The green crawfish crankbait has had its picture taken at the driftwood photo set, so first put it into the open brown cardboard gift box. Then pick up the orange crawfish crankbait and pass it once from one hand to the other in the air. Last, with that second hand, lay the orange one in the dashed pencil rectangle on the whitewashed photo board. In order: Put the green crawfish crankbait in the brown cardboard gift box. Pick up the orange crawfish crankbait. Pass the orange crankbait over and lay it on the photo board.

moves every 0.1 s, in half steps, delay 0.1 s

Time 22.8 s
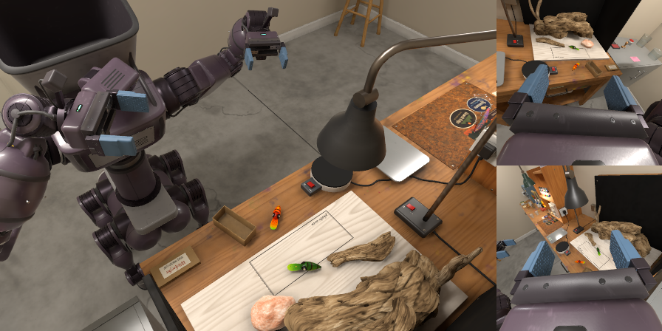C550 R451598358600509499499504400094e365650304 L509643465518521404403489479094e471700555

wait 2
R502498499502500499500
R506494498503500495500
R510488497507502492500e503500500
R515484496509502488500e506500501
R516480495509502485500e506500501
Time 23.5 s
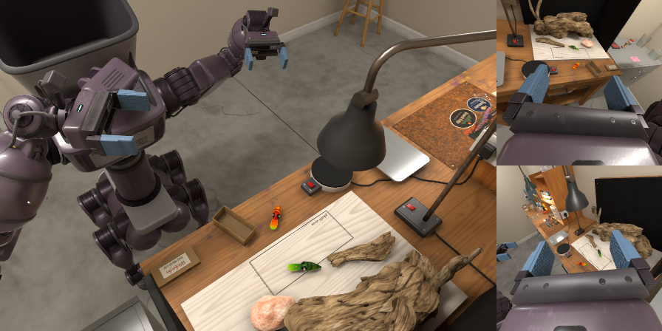C550 R452597357600506499499506400094e365650304 L509643465518521404403489479094e471700555

R519478492512500483500e508504501
R522472493512500480500e511504501
R523468494514498476500e512504503
R526466495516498475500e512504503
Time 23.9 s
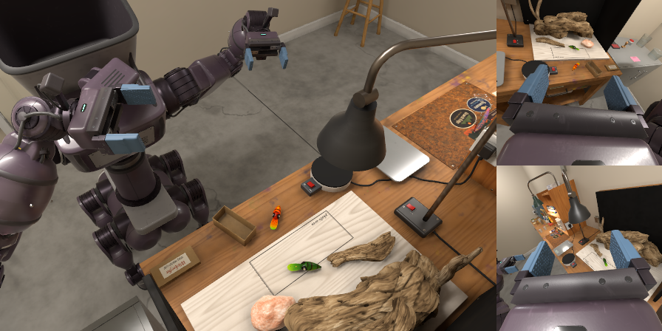C550 R456592356600495499499514401094e367650305 L509643465518521404403489479094e471700555

R527466492516496472500e514506502
R526466495515494470500e517506502
R528468496514492469500e518508504
R527466502511490469500e519506505
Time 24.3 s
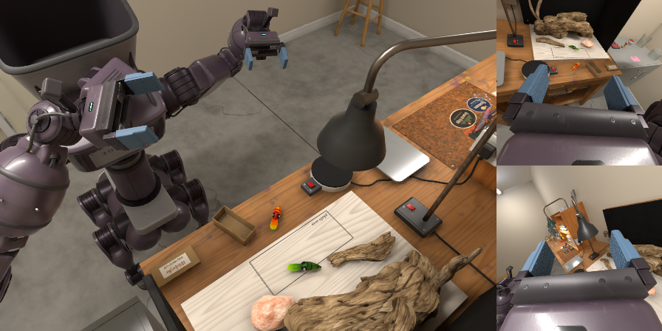C550 R462584355596474500507526404094e371651305 L509643465518521404403489479094e471700555

R526468507509486470500e521506507
R524474511508484471500e522508505
R527480515505480471500e522510505
R526486520500478474500e522510505
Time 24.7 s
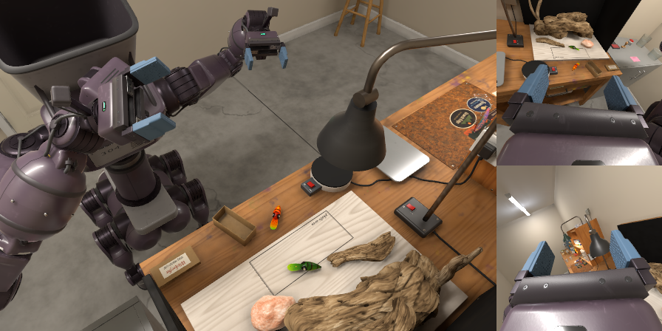C550 R467578356588454507523529407094e375653307 L509643465518521404403489479094e471700555

R525494529497474477500e523508507
R527506535494472482500e523510507
R531518539489470486500e526510507
R535528544484470492500e527510509
